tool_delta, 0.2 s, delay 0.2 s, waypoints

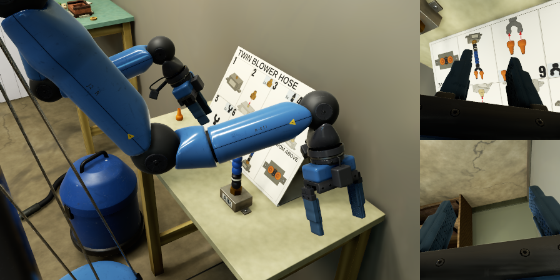R 249 595 593, 20 89 -41, 90 0 44, 94. L -21 608 1026, 51 86 -6, 12 1 99, 44. Camera 779, -1 56 83, 100 1 0

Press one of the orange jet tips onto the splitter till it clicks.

R500501500 L562592504464499441500
